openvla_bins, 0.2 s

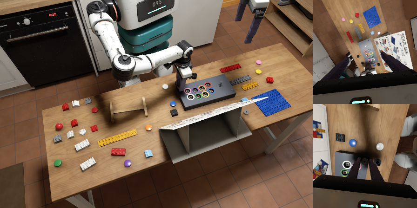R 126 -96 1243, 1 56 83, -31 -79 53, 34. L 356 -309 964, 1 55 83, 8 83 -55, 128. Base. Camera 1046, -1 -55 -83

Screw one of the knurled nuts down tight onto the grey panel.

128 128 128 128 128 128 0 128 128 128 128 128 128 255 128 128 128
